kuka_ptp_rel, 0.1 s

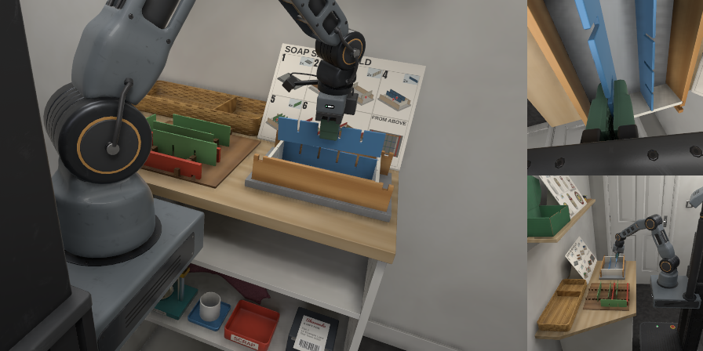R joints 35 21 105 7 43 -131, 461 -260 146, 21 -4 -98, 98 3 20, 4. Torso joints 505. Base. Camera -314 -343 415, 86 24 -46, 32 -94 11

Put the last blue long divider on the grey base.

PTP_REL {A1 0.09, A2 0.23, A3 0.18, A4 0.11, A5 -0.40, A6 -0.20}
GRIP(0.4)
